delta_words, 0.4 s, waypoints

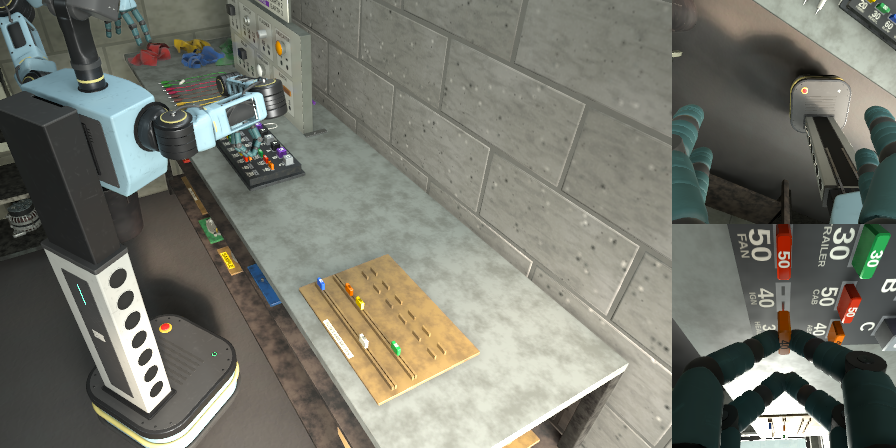R -266 880 1458, 25 89 -37, 87 -3 50, 1, tips 19 -8 130, 19 9 130, -19 5 130, -19 -4 130. L -635 567 1625, 0 100 0, 86 0 -51, 112, tips 19 66 131, 19 -66 131, -19 -66 131, -19 66 131. Base. Camera 1828, 1 63 78, 100 -1 0

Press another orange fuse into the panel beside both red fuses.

R down 20 away 1 tipaway 0 close 1t500529481i500457461m500461465r500539464 L right 0
